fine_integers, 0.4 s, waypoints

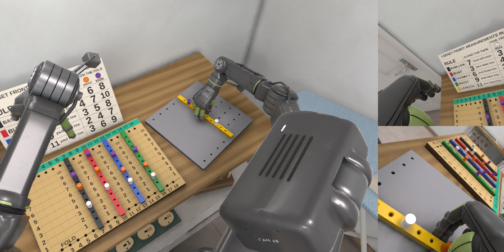R 396 -516 31, 0 0 -100, 20 98 0, 17, tips 15 30 124, 24 62 125, 6 62 125, -10 40 66, -22 39 59. L 556 2 429, 0 0 -100, -100 0 0, 96, tips 15 12 123, 21 -106 124, 4 -106 125, -13 -107 122, -28 -104 102. Base. Camera 107 201 988, 26 -53 -81, -85 -52 7
39629,-51581,3130,-3135,-31256,38,1687,1475,2997,12394,2380,6180,12524,640,6186,12518,-1021,3989,6592,-2154,3882,5926,55555,224,42946,-22211,22217,55,9600,1508,1197,12310,2110,-10564,12424,397,-10618,12530,-1254,-10691,12154,-2814,-10437,10222,0,0,0

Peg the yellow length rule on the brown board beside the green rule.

39580,-51555,3615,-3137,-31260,46,62,1569,3757,12229,2305,5716,12463,647,5682,12375,-1031,4053,6526,-2154,3882,5826,55535,278,42971,-22216,22215,46,9600,1503,1196,12310,2112,-10564,12424,395,-10618,12530,-1257,-10692,12154,-2816,-10437,10222,2,13,1
